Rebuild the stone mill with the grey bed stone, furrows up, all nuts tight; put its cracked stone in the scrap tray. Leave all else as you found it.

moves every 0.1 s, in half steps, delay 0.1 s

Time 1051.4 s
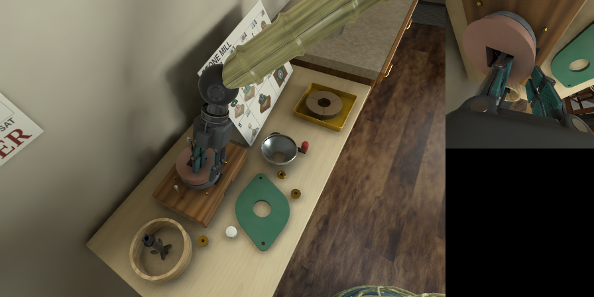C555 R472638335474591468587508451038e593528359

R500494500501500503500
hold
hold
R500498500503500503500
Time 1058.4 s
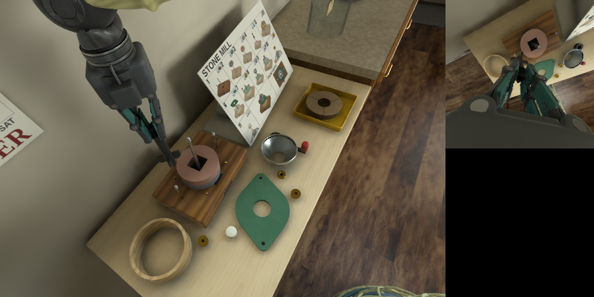C555 R458579331500600500596500528015e578513330

R535474568e535494528
R524494543e523500520
R512508523502502501500e512502514
R504510508e504502506
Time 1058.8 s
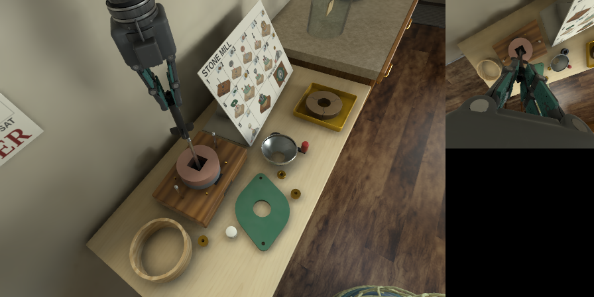C555 R464577342500600500596500527015e584513335

Re502500501
hold
hold
hold
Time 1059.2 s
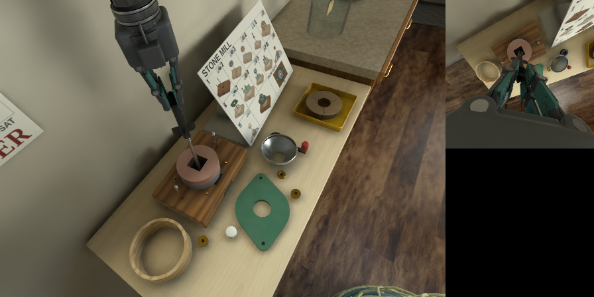C555 R464578342500600500596500527015e584513336

hold
hold
R499498497
hold
R501498498
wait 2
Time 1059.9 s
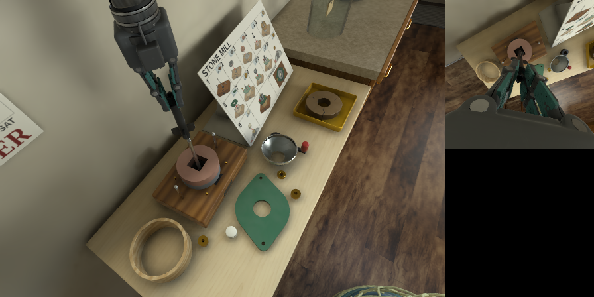C555 R464578342500600500596500527015e584513335

R500498500500498500500
R500498500498496499500
R502500501498496499500
R502502501
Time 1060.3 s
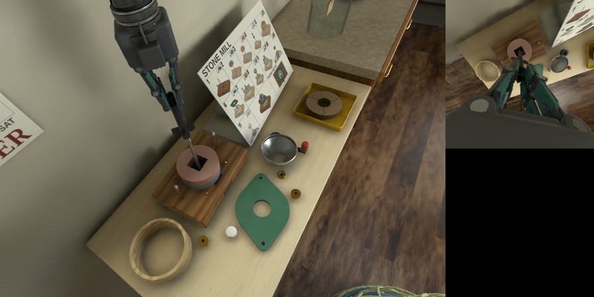C555 R464578342500600499596500529015e584514336

R500504500
R501504498
R501504498
R500502500
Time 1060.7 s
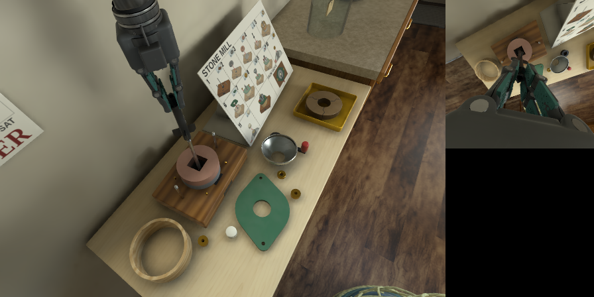C555 R464579342500600499596500529015e584514336

R500502500
R501504498
R501504498
R500502500
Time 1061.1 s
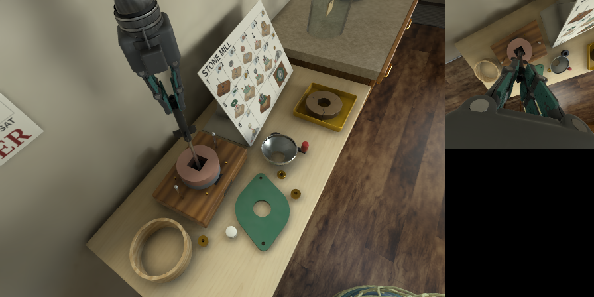C555 R464581342500600499596500529015e584514337

R500502500
R501504498
R501504498
R501502498
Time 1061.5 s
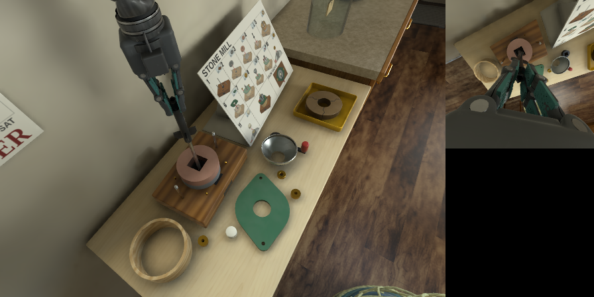C555 R464582342500600499596500529015e584514337

R500502500
R500504500
hold
R501500498
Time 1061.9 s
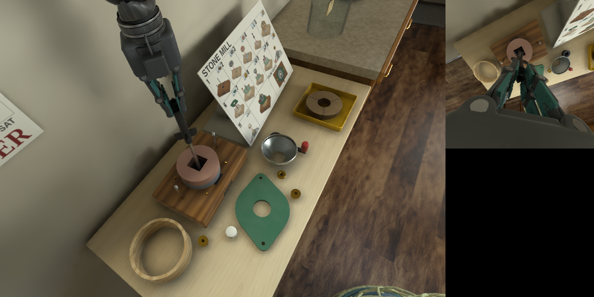C555 R464583342500600499596500529015e583514337

hold
hold
hold
R501512498
R501528498
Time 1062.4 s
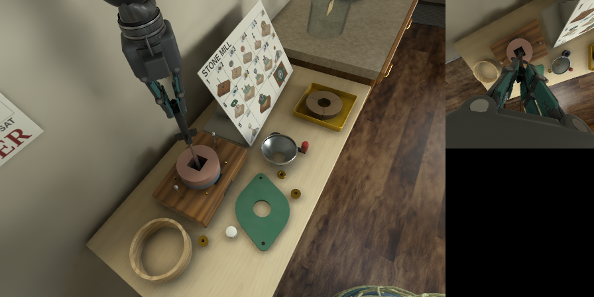C555 R464584342500600499596500529015e583515337

R500550500e495514515
R500568500e494520519
R500580500e490522518
R500576500
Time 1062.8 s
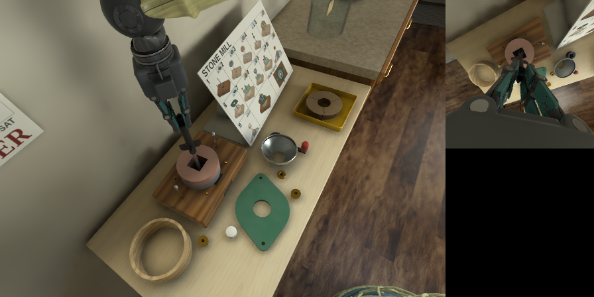C555 R464598342500600499596500529015e582518340

R501560498
R501544498
R501532498
R501524498
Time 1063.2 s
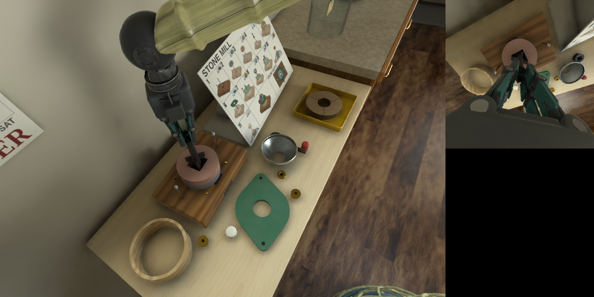C555 R464610342500600499596500529015e580521342

R501512498
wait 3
R501498498
R501500498
R501502498
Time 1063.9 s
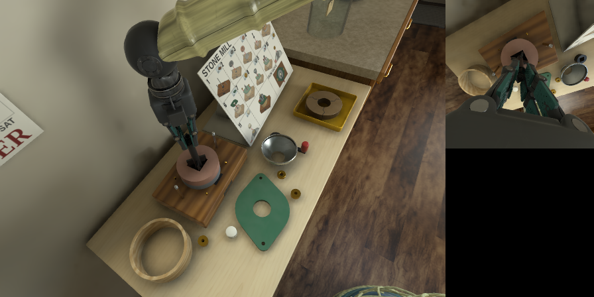C555 R464612342500600500596500529015e580521342

R500506500
R500510500
R501510498e498510508
R501508498e499510508
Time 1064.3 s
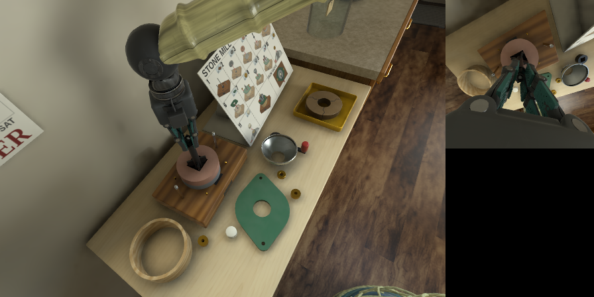C555 R464614342500600500596500529015e579523343

R501508498e497506503
R500508500e496502501
R500508500
R501510498
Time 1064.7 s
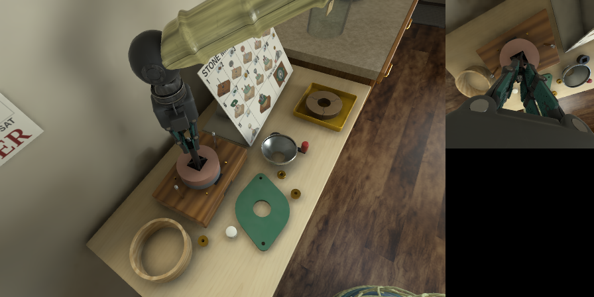C555 R464616342500600500596500529015e579523343

R501510498
R500508500
R500508500
R501508498
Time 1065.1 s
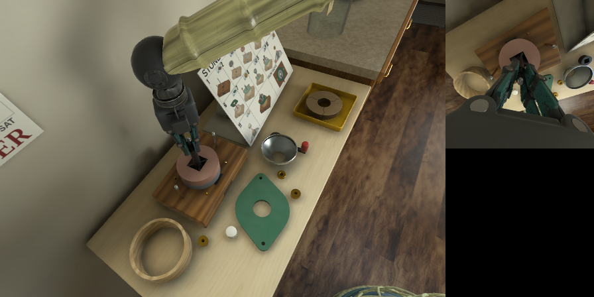C555 R464618342500600499596500529015e578524343

hold
hold
R498500499
hold
hold
